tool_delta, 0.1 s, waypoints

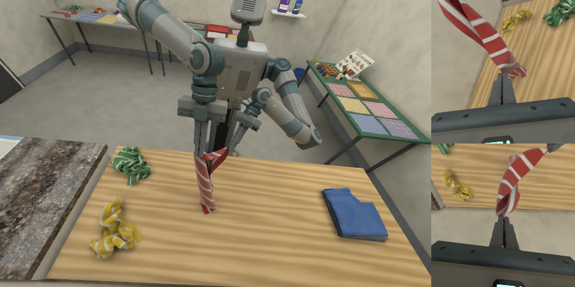R -8 409 293, -2 93 -38, 99 -4 -15, 3. L 131 564 439, -40 73 -55, -40 40 83, 2. Base. Camera 1752, 8 77 63, 99 -11 0

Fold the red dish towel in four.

R505497497499500500503 L486470483495493510498 B500500500
